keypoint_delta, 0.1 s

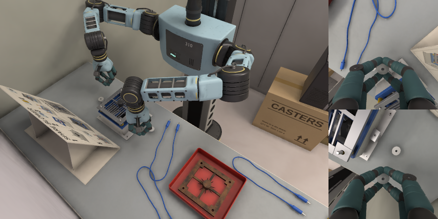R -292 712 749, 0 100 0, -100 0 8, 0, tips 19 -5 131, 19 7 131, -19 5 131, -19 -8 130. L -116 712 471, -1 100 0, -99 -1 -13, 0, tips 18 5 131, 19 -8 131, -19 -7 131, -19 6 130. Base. Camera 806, -3 78 62, 100 3 0

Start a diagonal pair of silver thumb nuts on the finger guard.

R508470491504499512499499490t500505498i500492497m500495497r500506498 L489470505505499490494499513t500496498i500507497m500506498r500495498 B500500500
